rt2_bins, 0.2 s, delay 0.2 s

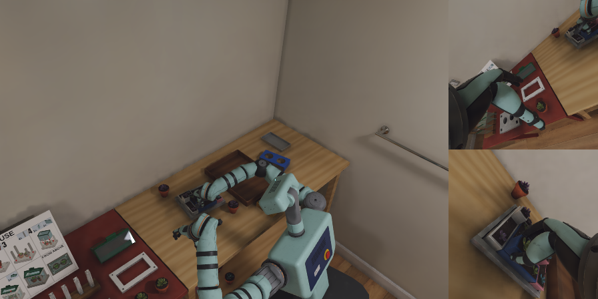R 645 -27 60, -2 -11 -99, 94 -33 2, 26, tips 13 18 104, 19 57 105, 3 57 105. L 412 341 314, 0 0 -100, -100 0 0, 81, tips 13 10 103, 18 -89 104, 3 -90 105. Base. Camera -187 1010 1500, 43 -64 -63, -82 -57 3

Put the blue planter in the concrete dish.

0 128 128 127 128 128 128 218 127 123 130 129 132 130 128 130 129 128 128 128 128 128 128 0 128 128 128 128 128 128 128 128 128 128 128 128
